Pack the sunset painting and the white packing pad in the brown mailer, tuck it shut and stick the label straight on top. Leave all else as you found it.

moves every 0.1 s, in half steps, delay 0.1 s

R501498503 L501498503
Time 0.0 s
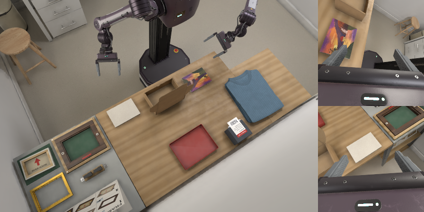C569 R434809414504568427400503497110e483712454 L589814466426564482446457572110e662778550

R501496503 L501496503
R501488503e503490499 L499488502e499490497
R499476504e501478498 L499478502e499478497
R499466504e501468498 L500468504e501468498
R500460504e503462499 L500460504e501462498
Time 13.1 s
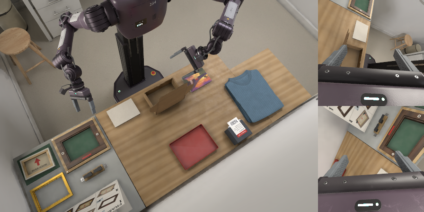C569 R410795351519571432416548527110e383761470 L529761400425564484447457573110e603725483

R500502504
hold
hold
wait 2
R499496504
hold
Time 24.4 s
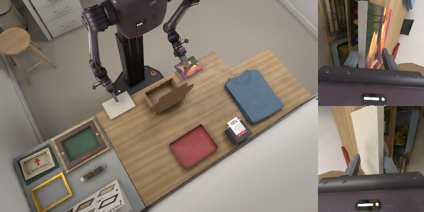C569 R439867396545550426474587543051e410768487 L561867468545550426526413457051e562770537

R502456494500500500481 L502456494500502500483
R503462493 L505460493
R503474493500500500467 L505472493500500500471
R501486496 L502482494
R499492497 L499490497
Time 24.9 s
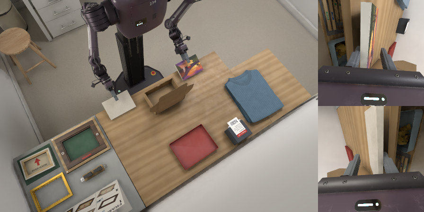C569 R440858394545551426474586543049e410763492 L562858467544550426526414457037e568764539

hold
hold
R500500500500500500482 L501500498500500500478
R500500500
hold
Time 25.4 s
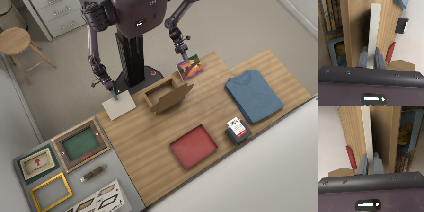C569 R440857394545550426474587543011e411762492 L562857467544550426526414457012e569764540

hold
L499498497
R502492494 L502488494
R507478488e508496507 L505476487
R520462482e514492514 L505462472
R535450477e518488515 L502450456502500501500
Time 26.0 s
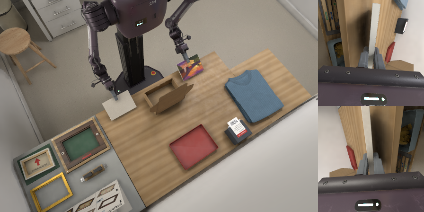C569 R440855393545550426474586543011e411762493 L562855466544551426526414457011e570762540

R551444473502500501500e509486514 L495444440
R563442471504500501500e502486511 L487444428504500501500
R564444473504500501500e505492508 L482444424504498501500
R557448475503500503500e495494502 L474450428503498503500
R541462482e490498498 L460462431501500503500
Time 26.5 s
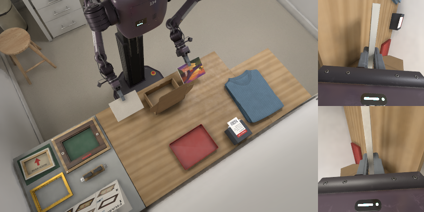C569 R455840386545553428473585545011e414759497 L561840449544554428527416454011e575760537

R525478490502500501500 L445474436502500501500
R510490495 L433484440504500501500e454560469
L424492443504500501500e443564463
L421498444504500501500
L419498443503500503500e416558468
